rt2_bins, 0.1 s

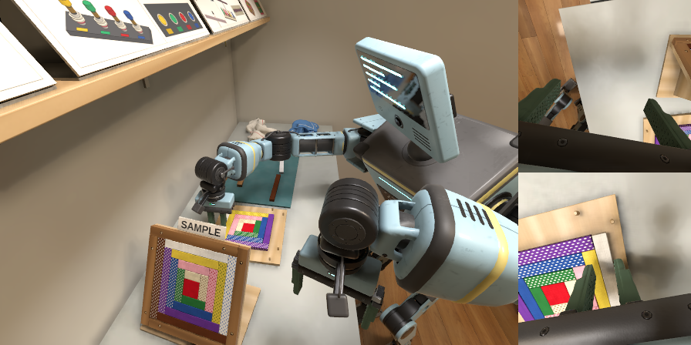R 685 -226 58, 3 4 -100, 84 -54 1, 26. L 580 210 226, 0 -1 -100, 60 -80 0, 110. Base. Camera 779 404 666, -30 -78 -55, -92 38 -3

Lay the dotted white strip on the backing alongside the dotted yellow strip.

0 118 120 135 128 129 128 184 128 128 128 128 128 128 0 128 128 128
